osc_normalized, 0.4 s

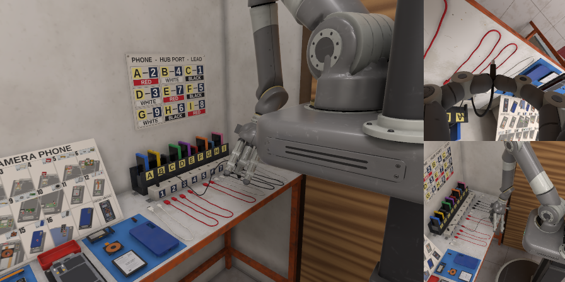R 407 -97 924, 21 41 -89, -58 78 22, 1, tips 0 -15 157, 30 124 157, 0 9 160, -30 126 155. Base. Camera -108 535 1267, 68 -68 -27, -72 -70 -4

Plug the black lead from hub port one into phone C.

[0.403, -0.021, 0.338, 0.007, -0.081, 0.072, 1.00, 0.000, 0.000, 0.000, 0.000, 0.000, 0.000, 0.000, 0.000, 0.000, 0.000, 0.000, 0.000, 0.000, 0.000, 0.000]
